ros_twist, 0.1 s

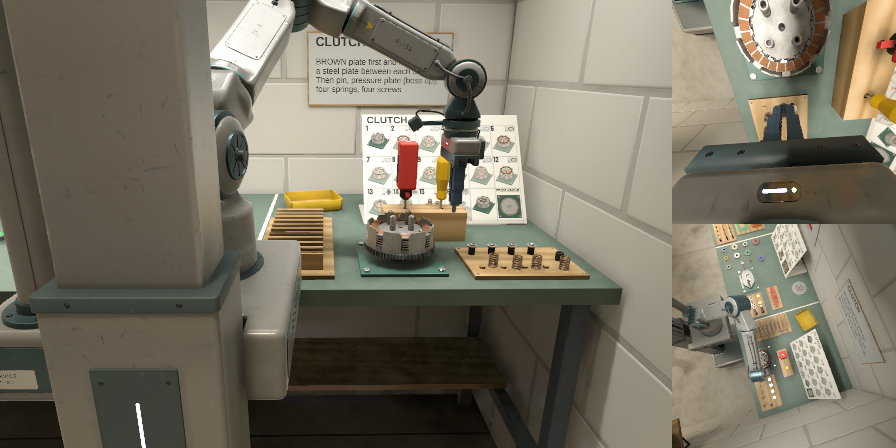R 330 -429 919, 0 -1 -100, 100 0 0, 7. Base. Camera -573 -177 1155, 95 -2 -31, -1 -100 1

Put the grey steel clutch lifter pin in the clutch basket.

twist: {linear: {x: 0.015, y: 0.242, z: 0.013}, angular: {x: 0.00, y: 0.00, z: 0.00}}
gripper: {position: 0.000}
cmd_vel: {linear: {x: 0.000, y: 0.000}, angular: {z: 0.00}}
